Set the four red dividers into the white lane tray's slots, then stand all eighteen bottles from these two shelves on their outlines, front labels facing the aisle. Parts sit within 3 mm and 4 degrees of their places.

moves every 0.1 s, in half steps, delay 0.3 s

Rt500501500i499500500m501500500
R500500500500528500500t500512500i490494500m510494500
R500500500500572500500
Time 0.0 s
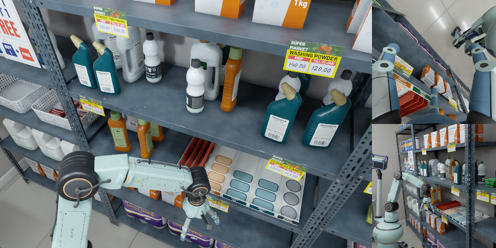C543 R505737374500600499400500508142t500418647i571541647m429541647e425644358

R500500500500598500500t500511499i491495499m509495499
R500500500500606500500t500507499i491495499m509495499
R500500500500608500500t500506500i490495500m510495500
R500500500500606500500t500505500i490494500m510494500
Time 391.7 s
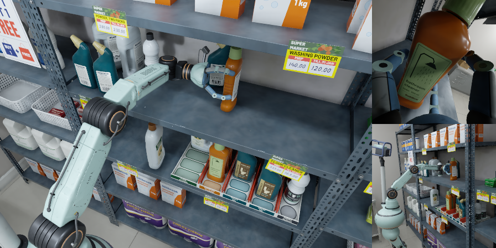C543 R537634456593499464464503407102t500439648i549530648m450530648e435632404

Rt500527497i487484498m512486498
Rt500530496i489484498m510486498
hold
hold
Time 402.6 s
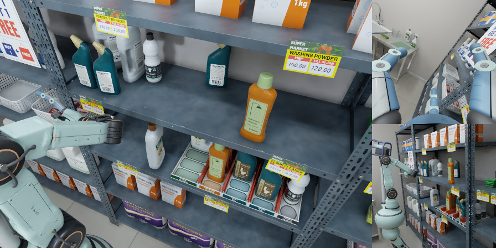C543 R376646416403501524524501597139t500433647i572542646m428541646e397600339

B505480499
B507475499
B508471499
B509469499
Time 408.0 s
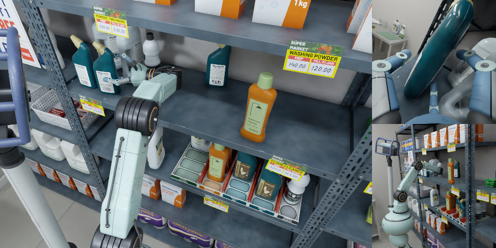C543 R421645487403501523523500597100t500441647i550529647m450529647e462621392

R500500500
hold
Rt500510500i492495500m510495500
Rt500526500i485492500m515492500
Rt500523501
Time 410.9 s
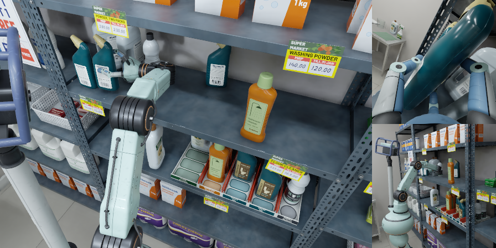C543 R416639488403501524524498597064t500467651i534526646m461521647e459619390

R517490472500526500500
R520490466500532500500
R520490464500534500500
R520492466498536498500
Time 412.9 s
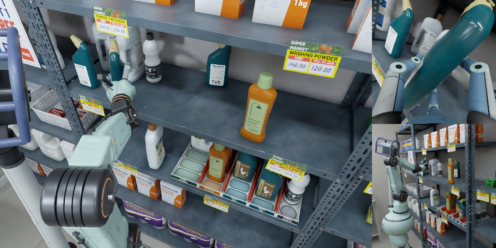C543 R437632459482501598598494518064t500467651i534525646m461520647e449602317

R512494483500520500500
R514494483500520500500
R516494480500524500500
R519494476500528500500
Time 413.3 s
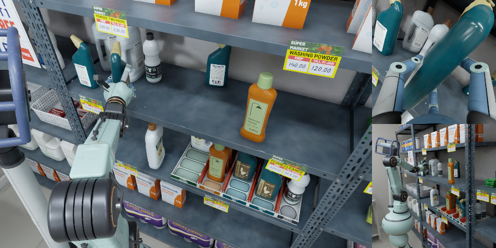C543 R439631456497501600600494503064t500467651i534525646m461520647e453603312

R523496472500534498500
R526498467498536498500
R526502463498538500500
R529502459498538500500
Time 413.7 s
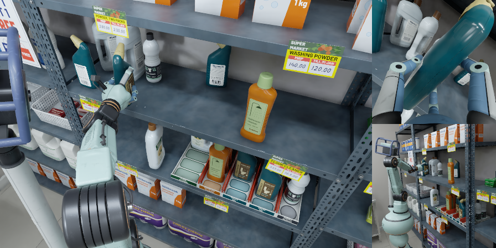C543 R444630451516500599599494484064t500467651i534525646m461520647e458604310

R531506459498538498500
R533506457500538498500
R533506455500538500500
R535508454500538500500
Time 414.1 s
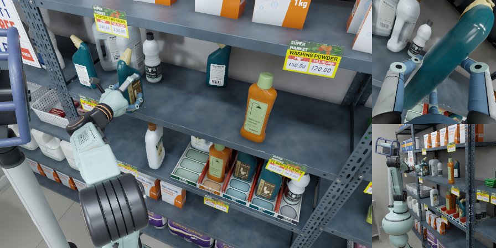C543 R450631442542501591590493458064t500467651i534525646m461520647e465604313

R535510452500538498500
R537510452502538498500
R540514448502536500500
R538516450500532500500
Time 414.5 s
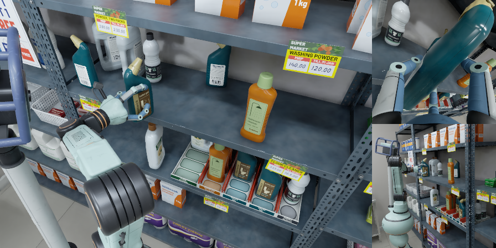C543 R458633433563502577577492437064t500467651i534525646m461520647e466604318

R533514459500526498500
R523512470502518498500
R512506485502510500500
hold
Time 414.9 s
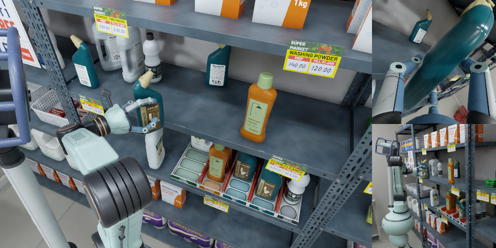C543 R467637420582502557557492418064t500467651i534525646m461520647e465603321

hold
hold
B498504500
R500498498 B496511500
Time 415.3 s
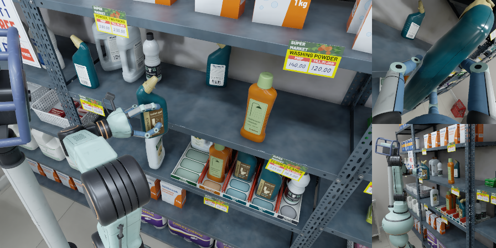C543 R470638417586501551551492415064t500466651i534525646m461520647e464603322

B493518501
B490524501
B488529501
B487532501
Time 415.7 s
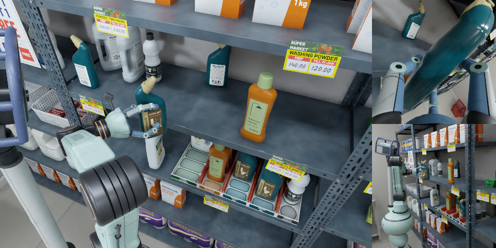C543 R468638417586501551551492415064t500466651i534525646m461520647e462603322

B487533501
B488531501
B489528500
B490524500
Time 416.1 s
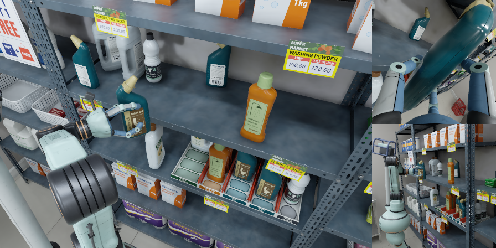C543 R452638418586501552552492415064t500466651i534525646m461520647e449603323

B492518501
B495512501
hold
hold
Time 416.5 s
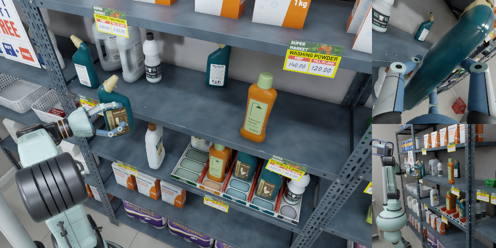C543 R439638418586501552552492415064t500466651i534525646m461520647e435603323

R506498501
hold
hold
hold
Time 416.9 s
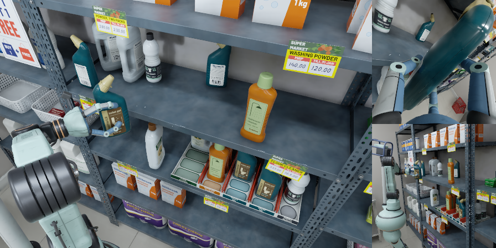C543 R437638419585501552552492415064t500466651i534525646m461520647e432603323

hold
hold
R514498520
R530496541
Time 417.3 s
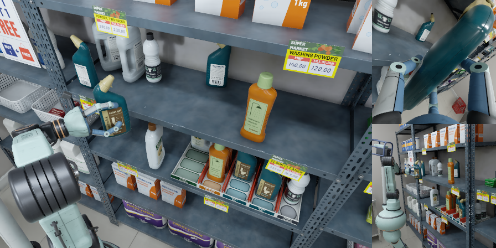C543 R437638419585501552552492415064t500466651i534525646m461520647e432603323

R545496563
R556496577
R563498583
R565498586
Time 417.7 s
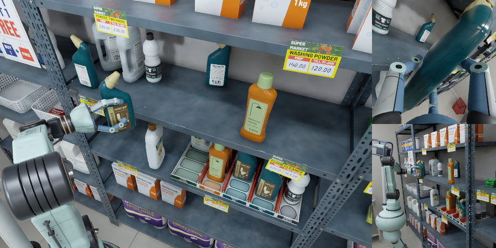C543 R442638425586501552552492415064t500466651i534525646m461520647e429602324

R565498586
R563498583
R553502570
R541506553
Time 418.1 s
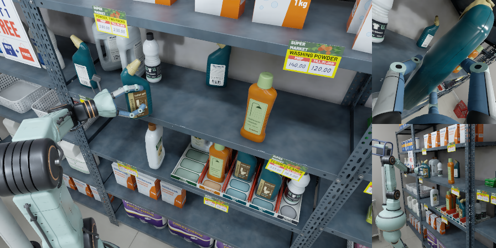C543 R456638443586501551551492415064t500466651i534525646m461520647e420600333

R523512529
R507518509
R500520502
R500520500
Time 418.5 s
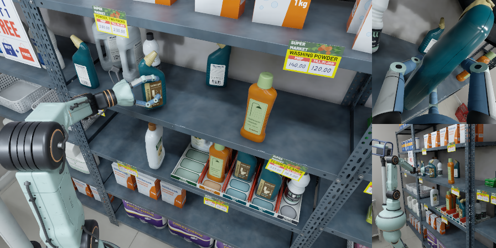C543 R467639457586501551551491415064t500466651i534525646m461520647e417601346

R500514500
hold
hold
hold
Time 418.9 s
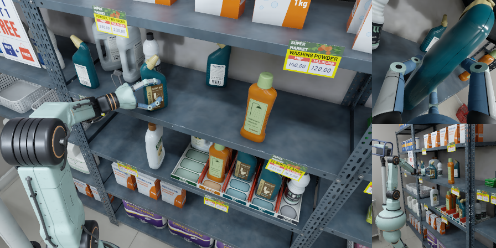C543 R467643458585501552552492415064t500466651i534525646m461520647e417601350

hold
hold
hold
Rt500485499i518511500m482510500
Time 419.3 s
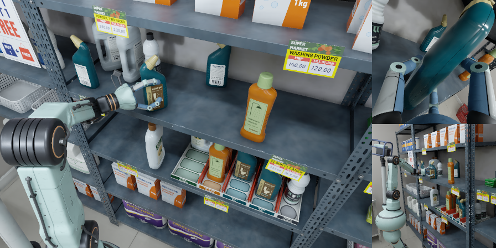C543 R467644457585500552552492415064t500467651i535525646m462521646e417601350

Rt500479498i520512499m480512499
Rt500479498i520512499m480511499
Rt500479496i516509497m485509497
Rt500492497i505500500m497503500
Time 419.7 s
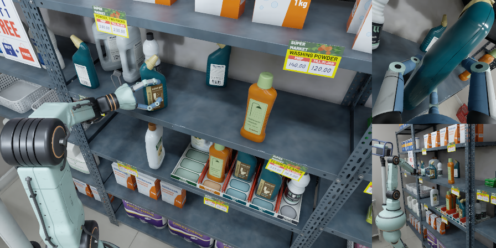C543 R467644457585501552552492415074t500462651i540528647m456523647e417601350

Rt500502498i500496501m502500501
Rt500508499m505498501
R500502500t500507500i498496501
Rt500504499
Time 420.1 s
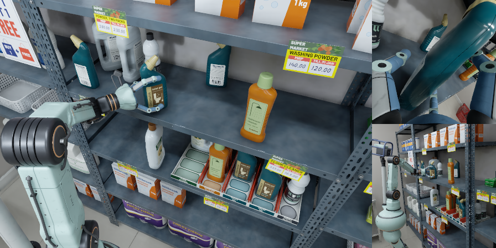C543 R467644458585501552552492415116t500440647i558537645m440534646e417601350

R500500500t500502500m501500500
hold
Rt500501500
R496500498
R481500486
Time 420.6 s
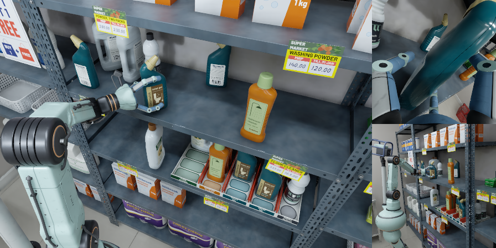C543 R467644458585501552552492415104t500449647i556532647m444532646e417601350

R463500474
R450500464
R444500464
R456498465497498506500
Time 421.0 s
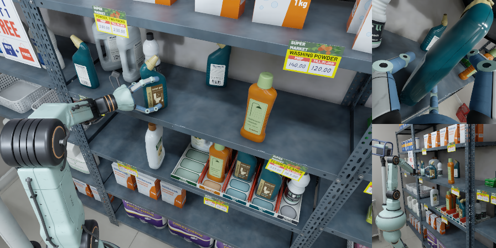C543 R464644456585501552552492415103t500449647i556532647m444532646e417601349

R475494467497494510500
R502488460496484514500
R527482455494476515500
R545478455497472512500
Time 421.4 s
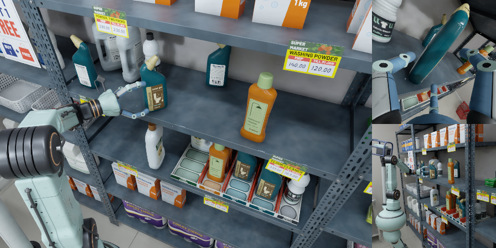C543 R454644448585504553553492416103t500450647i556532647m444532646e418600342

R554478462499470506500
R557486474500472504500
R554492486498476504500
R545500495498480502500
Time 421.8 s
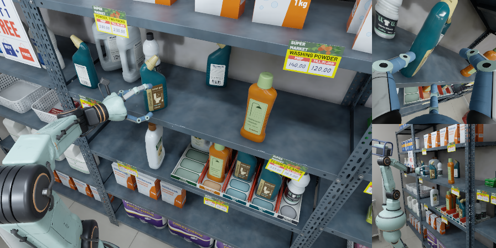C543 R460640439573512568568496427103t500450646i556532647m444532646e419602319

R536504500498484502500
R528506503498488502500
R522506504500492500500
R517506506500492500500
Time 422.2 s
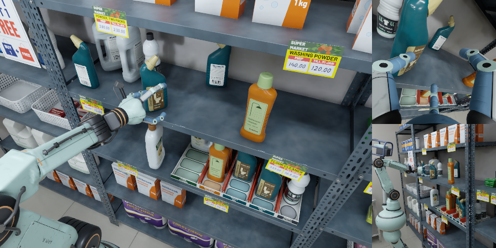C543 R471639436560514579580495440103t500450646i556532647m444532646e406605309

R515506506500492500500
R515506506500494500500
R517508506500492500500
R521508508500492500500
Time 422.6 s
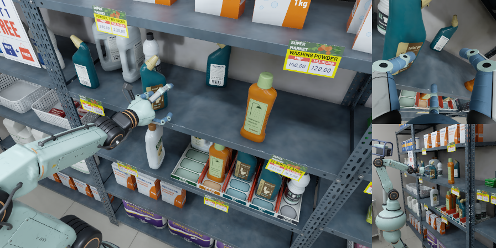C543 R475641437555515582584495445103t500450646i556532647m444532646e401604313

R523510513500490502500
R526514519500486502500
R534520524500480500500
R546526525500474500500
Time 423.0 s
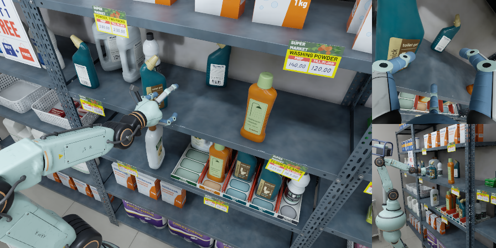C543 R480643438550516585586495450103t500450646i556532647m444532646e400603319

R554526522500468500500
R550520503500464500500
R540510480498464500500
R523498454498464500500
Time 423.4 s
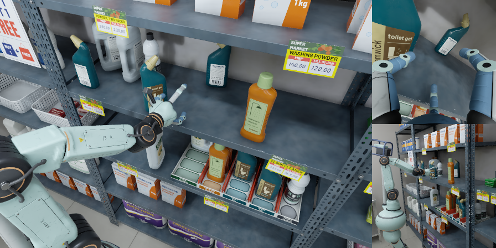C543 R488647443535517592594496465103t500450646i556532647m444532646e405601332

R507490434496464502500
R495484419494464503500
R486478410492464503500
R482476409492466501500
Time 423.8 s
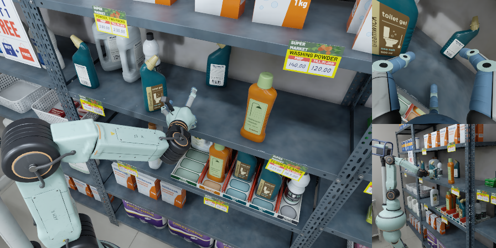C543 R495649437509519598600496491103t500450646i556532647m444532646e417600343

R483478418492470501500
R485482436494476499500
R489486457496482500500
R494492481498490500500
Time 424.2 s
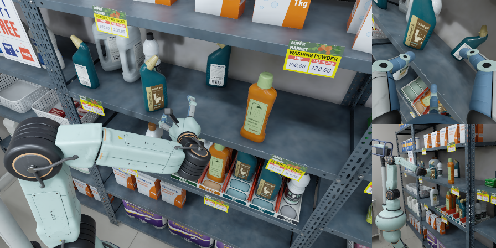C543 R491645418484525596599499517103t500450646i556532647m444532646e420601344

hold
hold
hold
hold
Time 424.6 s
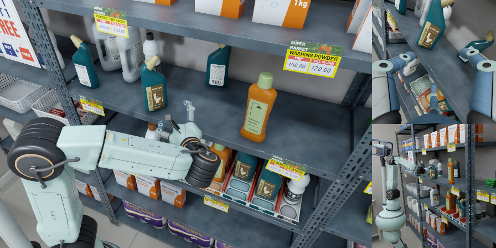C543 R489643409474528593596500527103t500450646i556532647m444532646e422601344

R500500500 B500502500
B500509500
B499517499
B498524499
B498527499
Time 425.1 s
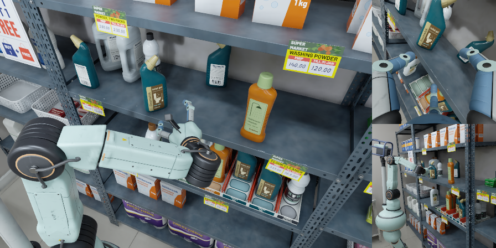C543 R489643410474528593596500527103t500450646i556532647m444532646e422601344

B499524500
B499518500
B499510500
hold
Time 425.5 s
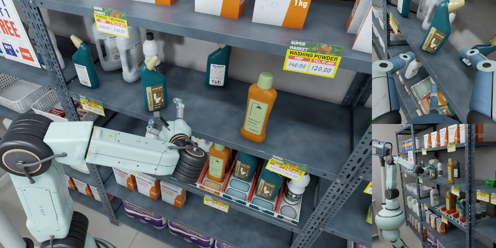C543 R480643413474528593596500527103t500450646i556532647m444532646e414601348

hold
hold
hold
hold
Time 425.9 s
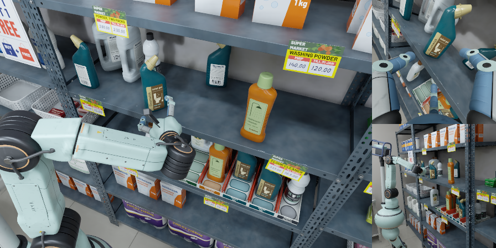C543 R474643415474528593596500527103t500450646i556532647m444532646e408601349

hold
hold
R502500502
R504500517
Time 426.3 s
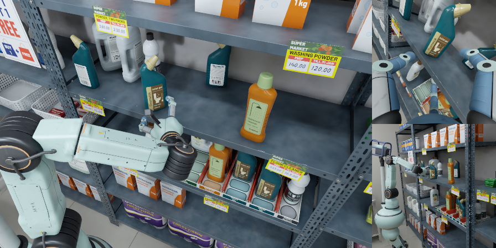C543 R475643415474528593596500527103t500450646i556532647m444532646e409601349

R508500533500498500500
R512500552
R517502566500498500500
R516500570
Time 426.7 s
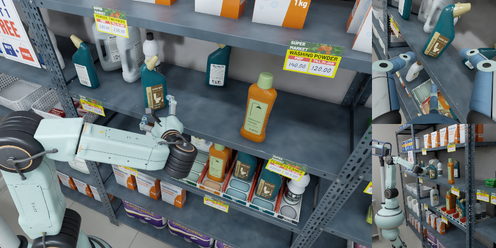C543 R476643417474528593596500527103t500450646i556532647m444532646e409601350

R515500566502498500500
R508500551
R506500535
R502498516
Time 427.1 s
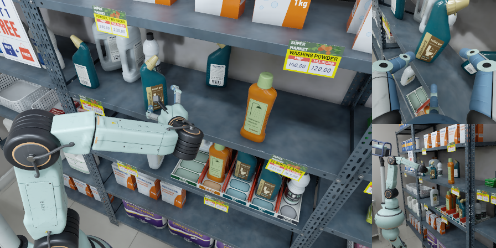C543 R479643431472528592596500529103t500450646i556532647m444532646e415602352

hold
hold
hold
Rt500487500i491495500m509495500
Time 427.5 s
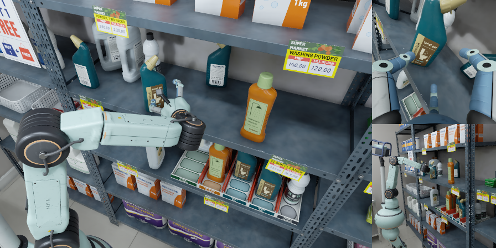C543 R480643438472527592596500529103t500450646i556532647m444532646e419603354

Rt500490501i480488500m520489500
Rt500481498i483490501m516491501
Rt500474494i486492502m514492502
Rt500476493i487493501m512493501
Rt500482494i487493500m513493500
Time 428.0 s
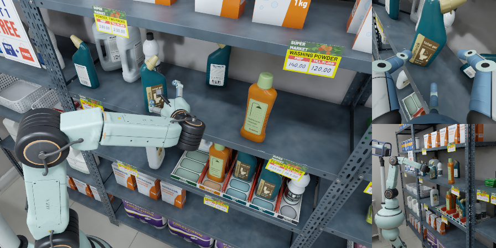C543 R480643438472527592596500529097t500441647i548527647m452528646e419603354

Rt500488496i486492499m514492499
Rt500491498i488493499m513492499
Rt500492498
Rt500492496i495497499
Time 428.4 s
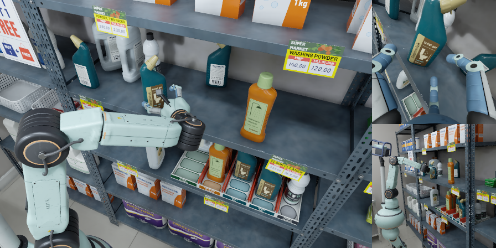C543 R480643438472527592596500529088t500415641i530518648m469518648e419603354

Rt500491495
Rt500491495
hold
Rt500494496
